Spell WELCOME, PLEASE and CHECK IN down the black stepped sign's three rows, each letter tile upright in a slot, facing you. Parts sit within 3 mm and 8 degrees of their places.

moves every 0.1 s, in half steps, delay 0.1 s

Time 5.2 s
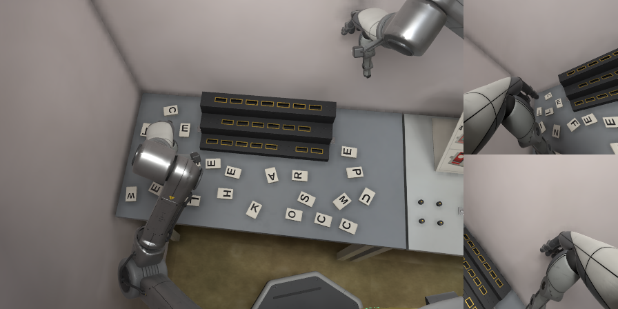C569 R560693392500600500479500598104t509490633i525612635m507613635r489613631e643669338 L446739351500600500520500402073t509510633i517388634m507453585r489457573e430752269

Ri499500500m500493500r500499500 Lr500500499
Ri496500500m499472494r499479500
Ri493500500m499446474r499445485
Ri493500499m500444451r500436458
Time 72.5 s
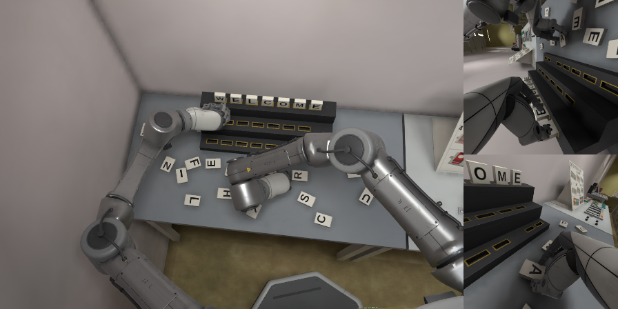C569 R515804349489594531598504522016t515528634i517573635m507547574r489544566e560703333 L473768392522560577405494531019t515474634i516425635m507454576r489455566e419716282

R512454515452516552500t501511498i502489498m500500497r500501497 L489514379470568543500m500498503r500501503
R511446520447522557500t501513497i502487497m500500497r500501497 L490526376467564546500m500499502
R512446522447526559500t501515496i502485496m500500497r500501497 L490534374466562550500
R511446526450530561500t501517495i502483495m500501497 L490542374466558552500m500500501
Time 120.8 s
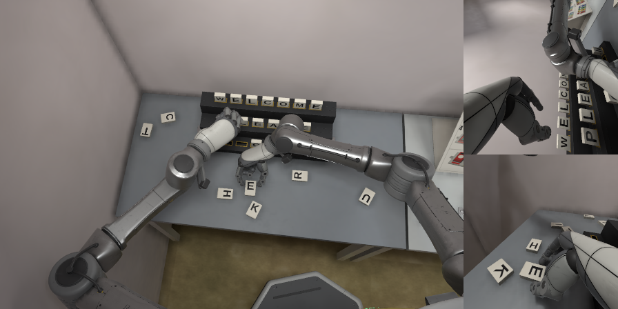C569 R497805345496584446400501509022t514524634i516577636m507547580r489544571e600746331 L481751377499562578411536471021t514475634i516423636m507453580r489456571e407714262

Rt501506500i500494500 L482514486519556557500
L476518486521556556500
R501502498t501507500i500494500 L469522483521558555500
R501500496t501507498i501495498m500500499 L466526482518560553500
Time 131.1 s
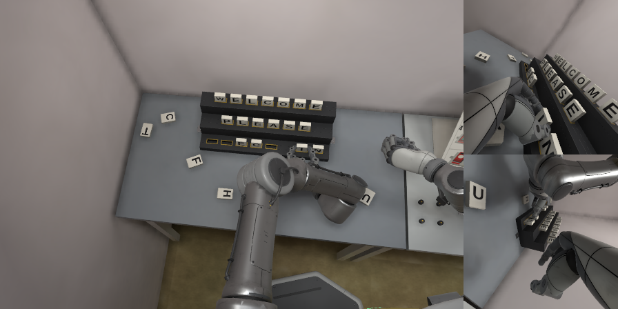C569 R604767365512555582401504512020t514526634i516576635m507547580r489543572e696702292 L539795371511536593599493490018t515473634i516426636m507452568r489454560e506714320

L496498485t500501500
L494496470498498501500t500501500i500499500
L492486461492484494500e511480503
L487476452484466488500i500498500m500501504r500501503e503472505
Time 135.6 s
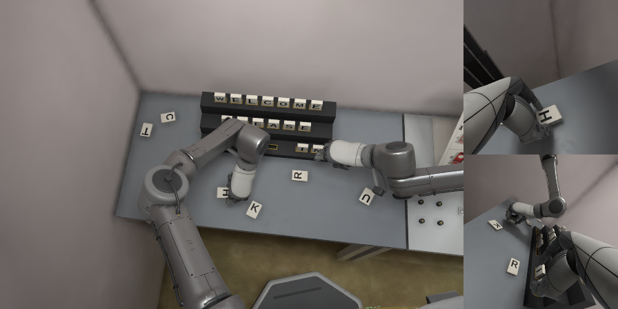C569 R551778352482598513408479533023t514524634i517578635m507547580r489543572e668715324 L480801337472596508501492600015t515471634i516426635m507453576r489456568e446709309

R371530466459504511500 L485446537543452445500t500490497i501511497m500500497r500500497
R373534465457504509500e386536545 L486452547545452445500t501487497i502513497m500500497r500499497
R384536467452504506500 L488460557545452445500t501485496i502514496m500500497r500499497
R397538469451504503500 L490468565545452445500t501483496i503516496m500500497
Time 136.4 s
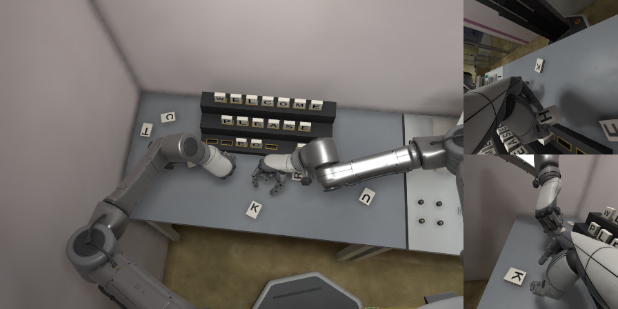C569 R507792337475585454411499546023t514524634i517578635m507547580r489543572e628724340 L478785362518577562425470559016t515471634i516426635m507452569r489455561e414715275

L500518556544452449500t501482495
R504500499 L502524545542456454500t501482495
L502528531535464462500t501482495
L501526518528472472500t501482495
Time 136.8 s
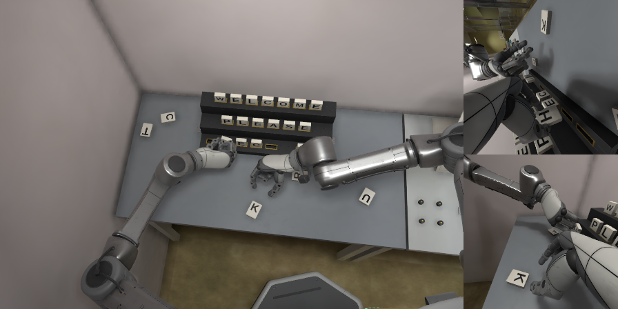C569 R507792337474584452412500547023t514524634i517578635m507547580r489543572e626723341 L477787375517549586404489525016t515471634i516426635m507452567r489453560e417740261

L500516508517482485500t501482495
Lt501482495
Lt500485496i502515496
Lt499491498i501509498
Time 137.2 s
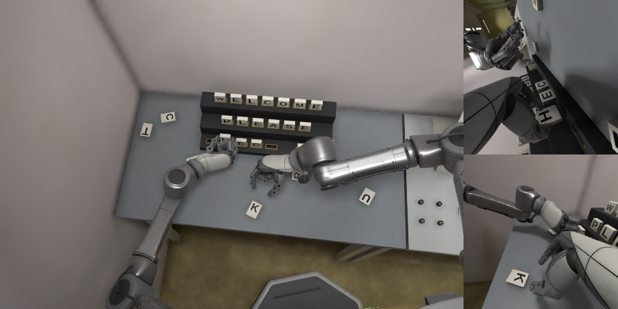C569 R507792337474584452412500547023t514524634i517578635m507547580r489543572e626723341 L477790378511536593401500511016t515471634i516426635m507452567r489453560e425755254

Lt499493499i501507499
Lt499493499
R503498497 L505498497t499492498
R505498497 L508498498t499492498
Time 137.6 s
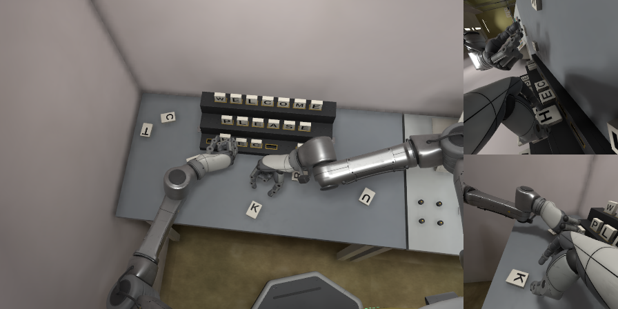C569 R507792337474584452412500547023t514524634i517578635m507547580r489543572e626723341 L477790378510536593401500511017t515472634i516426635m507452567r489453560e425756253

Lt499492498
Lt499492498
Lt499492498
Lt499492498
R500502492t500498500i500502500 L501498498501500498500t499492498
R489514474 L499504496503500495500t499492498
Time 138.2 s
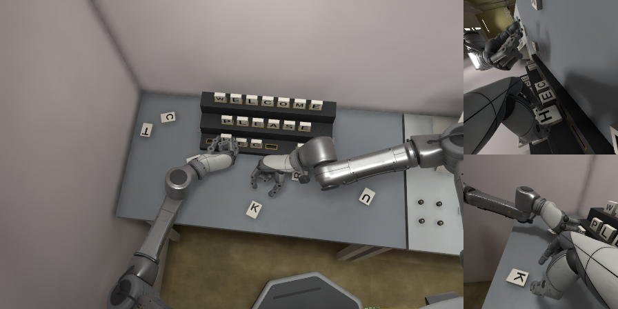C569 R507792337474584452412500547023t514524634i517578635m507547580r489543572e627723341 L477790378510536593401500511017t515472634i516426635m507452567r489453560e425756254

R481526459 L499508496502500493500t499493498
R479532458500498500500 L499508496503500495500t499493498
R483534465 L499508498t499492498
R487534474 L501508498t499492498
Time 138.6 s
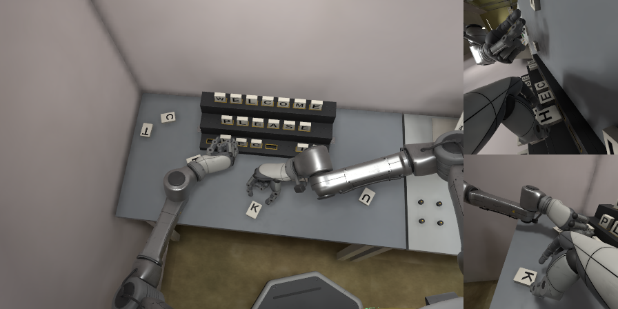C569 R504797331475584452411500546025t514522634i517580635m507547580r489543572e624731338 L477792377512534593401504511017t515472634i516426635m507452567r489453560e427759252

R493528481 L504506499t499492498
R497522488 L504504499496500501500t499492498
R500518494 L502504501494500502500t499492498
Lt499492498
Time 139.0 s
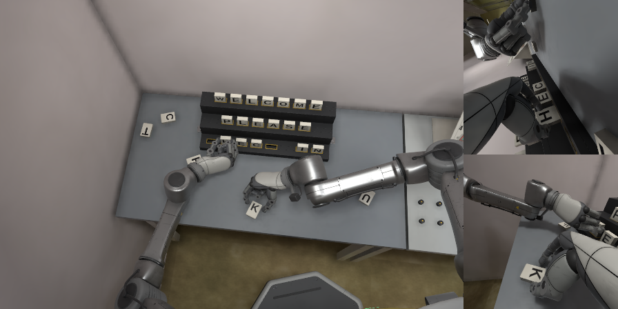C569 R501803327475584452411500546025t514522634i517580635m507547580r489543572e622737335 L477794377512535593401504511017t515472634i516426635m507452567r489453560e428760252

Lt499493499
Lt499493499
Lt499493499
Rt501503500i500498500 L503500497t500495499i501505499
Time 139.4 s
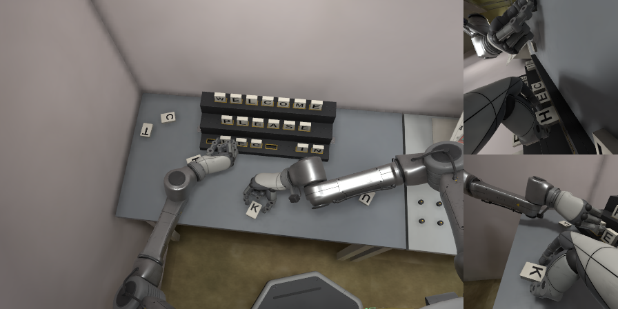C569 R501804327475584452411500546025t514522634i517580635m507547580r489543572e622738335 L477794378511536592401504511017t515472634i516426635m507452567r489453560e428759253

R501502498t501506500i500495500 L503506497t500499500i500501500
L501510498t500500499i500499500
R502504499t501505500i500495500 Lt500501500
R502504499t501505500i499495500 L500500494
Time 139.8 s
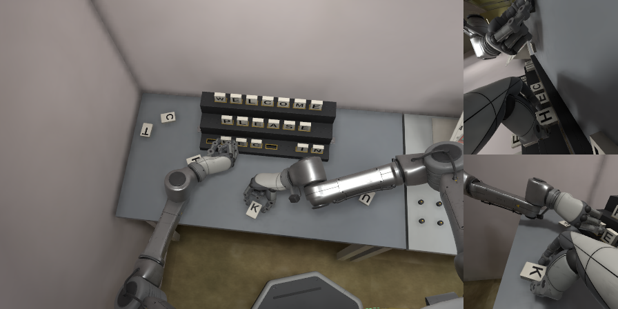C569 R501805326475584452411500546020t514525634i517576636m507547580r489543572e622738335 L477795377512536593401504511018t515473634i517425635m507452567r489453560e428760253

Rt501505500i499495500 L499498482
R501502498t500502499i500498499 L499494471499494498500t500499500
Rt501510498i502491498m500500499r500500498 L498480469502478493500
R501500498t501518495i502484495m500500496r500500497 L491456475505456486500t500501500m500501506r500502505
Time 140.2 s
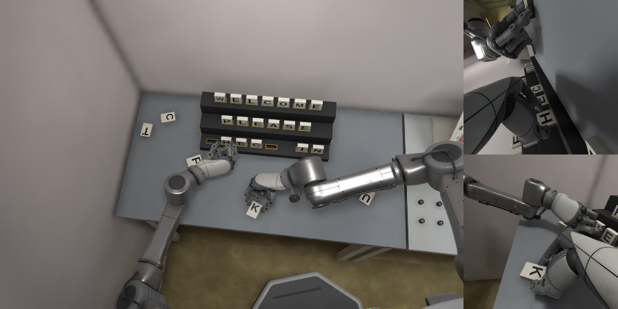C569 R501805327475584451411501546018t514526635i516574636m507547580r489543572e622738335 L476796374510536593401504509019t515473634i517425635m507452567r489453560e427760249

R502496499t502522494i503481494r500500497 L476424486505438478500t500501500r500503507
R502490499506498500500t502520495i502483495m500500497r500500497 L459398502504426474500m500499508r500503507
R504472499521492494500t501514497i502488497m500500497r500500497 L443390527501422471500m500500504r500501506
R507454504536488488500t500509498i500492498m500500497r500500497e492464519 L428398548496422468500r500501504
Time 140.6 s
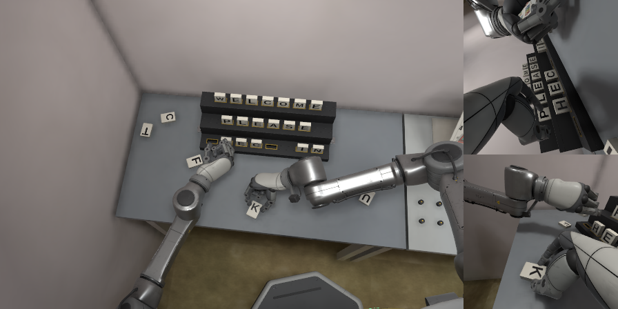C569 R501804327475585453411500546016t515528634i517572635m507547576r489544568e622738335 L470782372478536591406518470019t515474634i517425635m507453574r489456566e424760240

R516440523553484482500t500511498i500491498m500500497r500500497 L414422568488424464500m500500502r500500503
R524436543565482479500t501513497i501488497m500500497r500501497 L407450580484426463500m500500502
R529438565571480477500t501515496i502486496m500500497r500501497 L406486589479428460500m500500502
R532448581571482477500t501517495i502483495m500500497r500501497 L408520590475432459500m500500502
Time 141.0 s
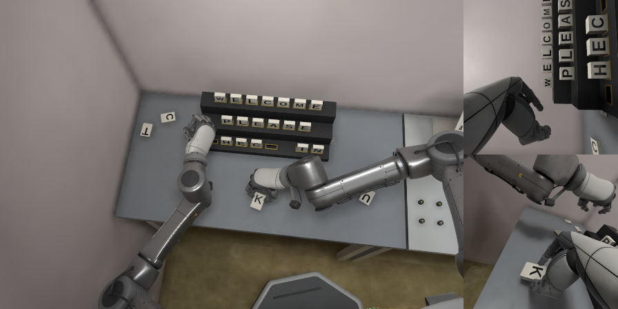C569 R505794333489598483407496535016t515528634i516573635m507547573r489544564e621729340 L451767384446552566441533426019t515474634i517425635m507452577r489456571e422751255

R533460595571484477500t501519495i502481495m500500497 L414552589468436459500m500500502
R530474598571486477500t502520494i503480494m500501498r500501498e489458513 L426572580466442457500m500500502
R525488595571486479500t501520494m500501498e487480507 L443580565464450458500m500500502
R520500586572486481500t501520495m500501499r500502499e485508500 L459576548465458462500
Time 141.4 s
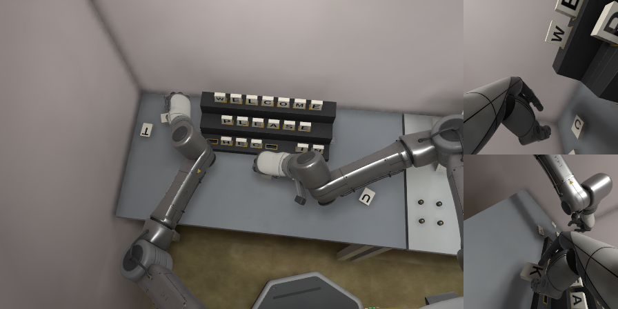C569 R511785354504594533403497522016t515528634i516572635m507547569r489545561e619717344 L432778400445579526490525404019t515474634i517425635m507453579r489456571e434749278

R514516569570488484500t501520495e485536491 L477554529469468469500
R509526549563490488500t501520495e482546488 L491528515477478477500
R506530530551494491500t501520495e482548486 L499510502488488487500
R504526515536496495500t501520495e484540488
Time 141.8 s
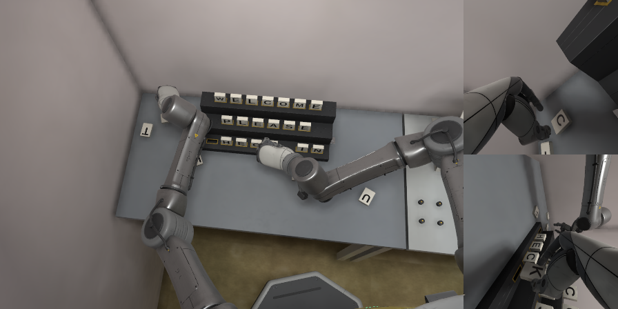C569 R514787371509568573401499513016t515528634i517572635m507548568r489547560e616722343 L427792407463593495517502401019t515474634i517425635m507453580r489456571e447742295

R501516504520498497500t501520494 L501496498
Rt501516496i502484496
Rt500510498i501490498
Rt500509498i501491498
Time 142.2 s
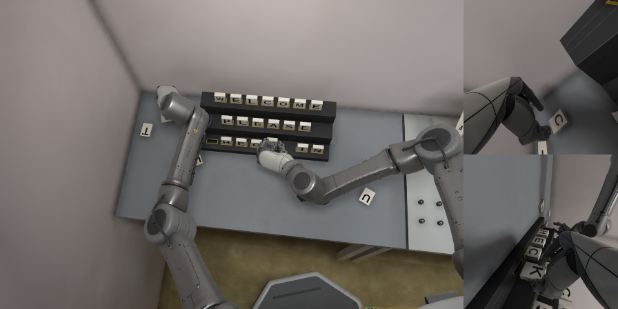C569 R514790373509554584401500511016t515528634i517573635m507548568r489547560e614727341 L427792407465594493519500402019t515474634i517425635m507453580r489456571e448741296

R501500498501500502500t500509498 L503500497t500503500i500497500
R503506495502500506500t500509498 L507512496t499504500i499496500
R503512495503500510500t500509498 L510526497
R503512497t500509498 L510532499500502500500i500498500
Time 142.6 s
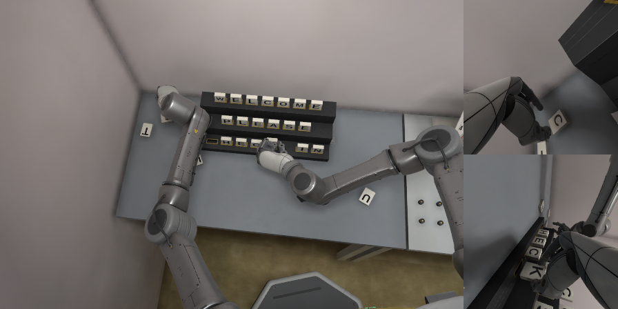C569 R514790373508554584401499511017t515528634i517573636m507548568r489547560e615728340 L427793407465593493519500402022t514476634i517422635m507453580r489456571e449742296

R503510497t500509498 L508532498i500499500
R501508498t500509498 L505530497
R499506498t500509498 L505528497
R500506500498500501500t500509498 L503522497
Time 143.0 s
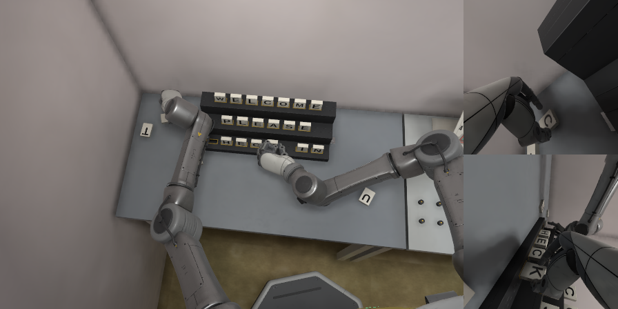C569 R515793373507554584401496511017t515528634i517573636m507548568r489547560e616731339 L429801407465594493518500402025t514478634i516420635m507453580r489456571e452744297

R502504499496500501500t500509498 L503516497
R504502499496500501500t500509498
Rt500509498
Rt500509498
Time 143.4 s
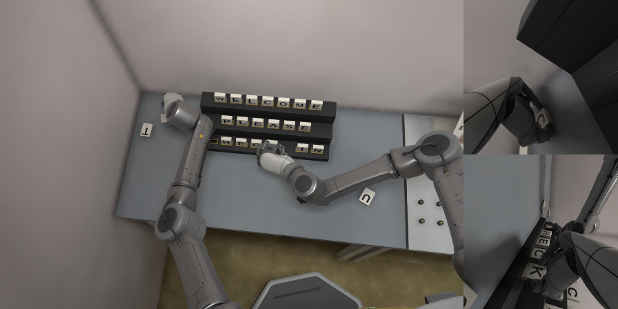C569 R514794373507555583401496511017t515528634i517573636m507548568r489547560e616732339 L429805407465594494518500402025t514478634i516420635m507453580r489456571e454745297

Rt500509498 L501498496
Rt500509498
Rt500509498
Rt500509498 L501496496
Rt500509498
Rt500509498
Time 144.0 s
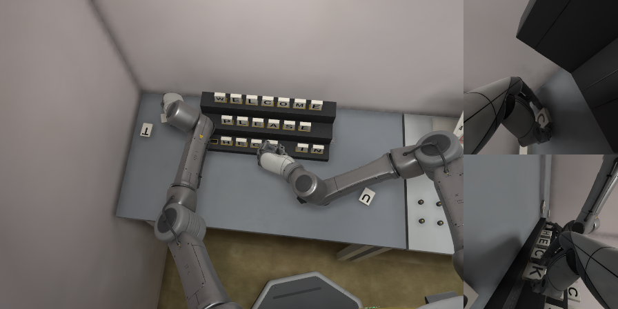C569 R515794373507556583401495511017t515528634i517573636m507548568r489547560e616732339 L429805407465593494518500402025t514478634i516420635m507453580r489456571e454745297

Rt500509498
Rt500509498
Rt500508498i501491498 Lt500499500
R501502498t500504499i500496499 L503498497t501496500i500504500
R501510498t500499500i500501500 L503500497t501495500i500505500
R501510498 Li500505500
Rt500499500 L501502496t501496500i500505500
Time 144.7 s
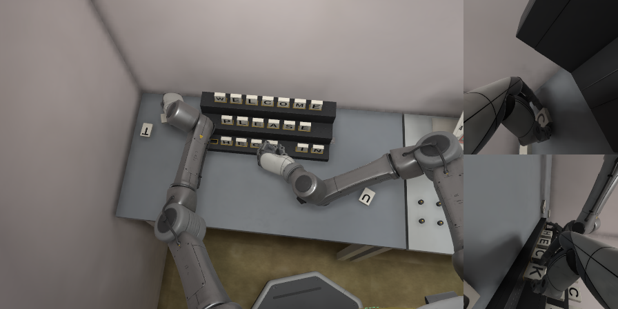C569 R515795373507555583401496511018t515527634i517574636m507548568r489547560e616732339 L429805407465594494518500402021t514475634i516422635m507453580r489456571e454745297

R499498488t500499500i500501500 Li500506500
R499496473t500499500 L501500496t500497500
R505486457e501496502 Lt500496499i501506498m500500499
R517468448m500499504r500499503 L500498494t501488497i503513496m500500497r500500497
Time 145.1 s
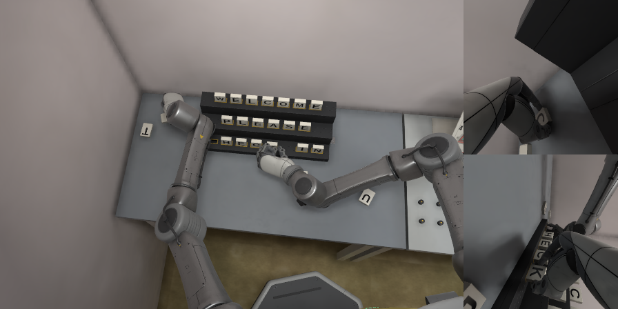C569 R514796371507556583401495511020t514526634i517576636m507548568r489547560e616733338 L429805407465593494518500402018t515473634i516425636m507453580r489456571e454745297

R540450440m500499507r500497506 L500496494t501481495i503520494m500500496
R569440432m500498508r500497507 L501492496t501482495i502518495r500500497
R587436436m500500507r500498507e573468502 L502484493504508491500t501488497i501512497m500500497r500500497
R591440445m500500502r500499505e574464499 L501474489512520476500t500492498i501507499m500500497r500500497
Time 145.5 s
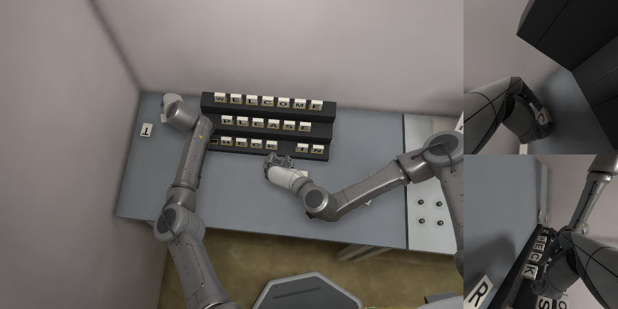C569 R522787359506556583401495511020t514525634i517576636m507547574r489544566e623731339 L428805407465594494518500402016t515472634i516427635m507453577r489456568e453745297

R576450459m500500502e565468495 L498462476520530459500t500490498i501508499m500500497r500500497
R558462470m500500502r500500502 L498448461529536445500t501488497i502511498m500500497r500499497
R537476482 L503436448539536438500t501486497i502514497m500500497r500499497
Rm500501502 L508432436545532436500t501485496i502516496m500500497r500499497
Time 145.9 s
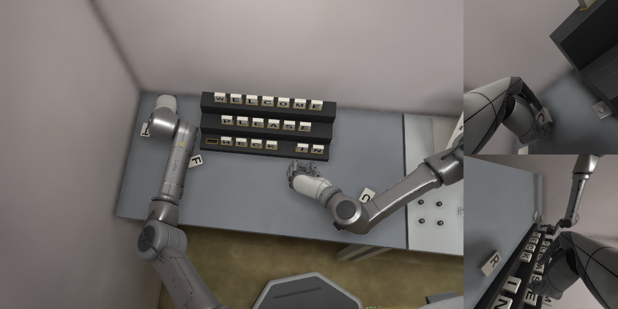C569 R538777350506556583401495510020t514525634i517576636m507546578r489543571e637724338 L430798403490599510500511401016t515472634i516426635m507453573r489456564e439747285

L516434428549524435500t501483495i502518495m500500497
R502500499 L525438423553516434500t501481494i502519494m500499497r500499498
L535444420555504434500t502481495
L542450423553494434500t502482495r499499499
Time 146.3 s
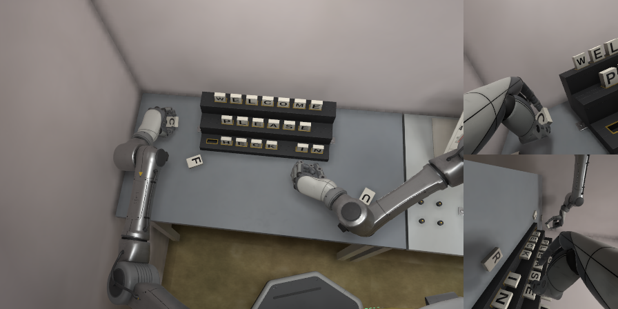C569 R539776349507556583401495511020t514525634i517576636m507547580r489543571e638724337 L435785391535584541495545411015t515471634i516427635m507452569r489455561e425752260

L548464430549482435500t501481495
L554476436545472434500t501481495
L556492446537462436500t501481495e639614430
L560502459529454437500t501481495i503518495e649596444
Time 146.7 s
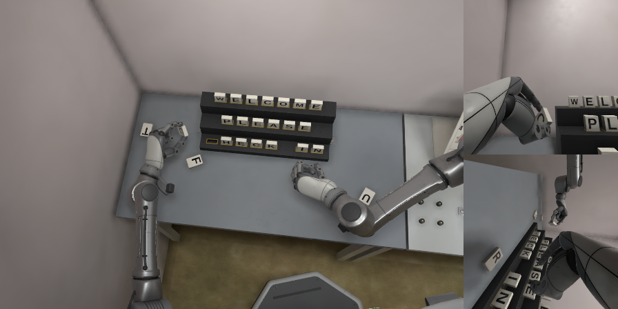C569 R539776349507556583401496511020t514525634i517576636m507547580r489543571e638724337 L445776378557543570530568433016t515472634i516427635m507452568r488454560e437771240

L560512476516450442500t501481495e605560460
L557518487507450447500t501481495e552526476
L551528499493450448500t501481495e525512502
L552538509482448447500t502481495
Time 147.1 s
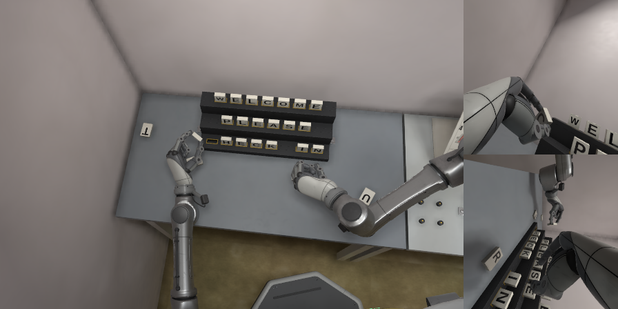C569 R540776349507555583401495511020t514525634i517576636m507547580r489543571e638724337 L455777373540513591574554460016t515472634i516427635m507452568r488454560e456784229

L546544519468452448500t502481495
L540540525459462453500t502481495
L526530522459472461500t502481495
L515522517466482472500t502481495
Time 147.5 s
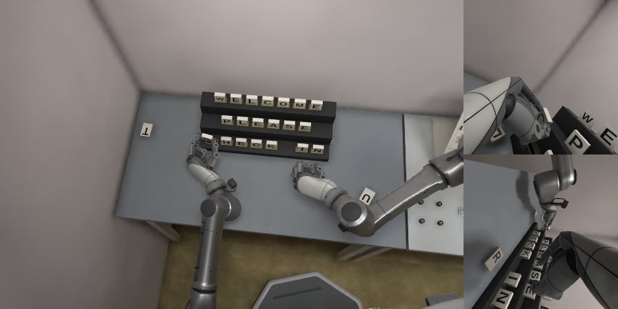C569 R540776349507556583401495511020t514525634i517576636m507547580r489543571e638724337 L463786376514521597597517482016t515472634i516427635m507452568r488454560e464786237

L506510509477490483500t502481495
Lt502481495
L499498498t501482495i502517495
Lt501488497i502511497m500500499r500499500
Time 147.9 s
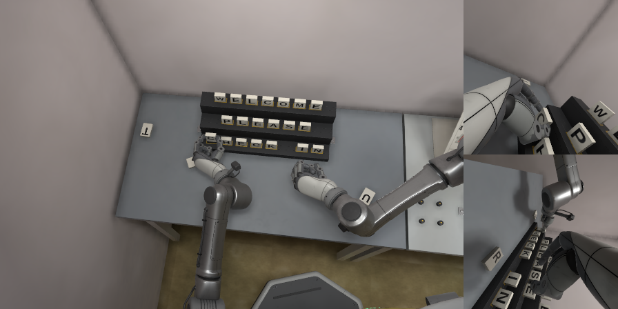C569 R540776349507556583401496511020t514525634i517576636m507547580r489543571e638724337 L465790379510535593599500490016t515472634i516427635m507452568r488454560e466786244

Lt500492498i501507498
Lt500492498
L500498500t500492498
R499498498 Lt500492499
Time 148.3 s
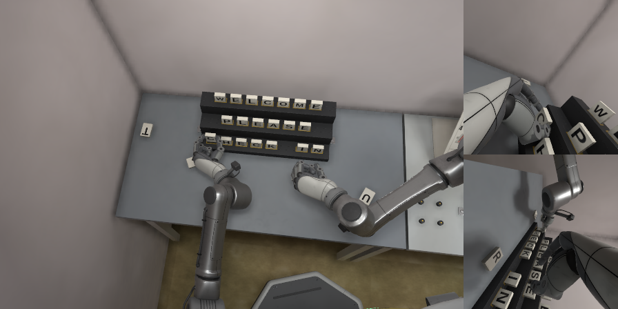C569 R540776349507556583401495511020t514525634i517576636m507547580r489543571e638724337 L465790379510536593599501489017t515472634i516426635m507452567r488453560e466785244

Lt500492499
L499498498t500492499
Lt500491498
Lt500491498
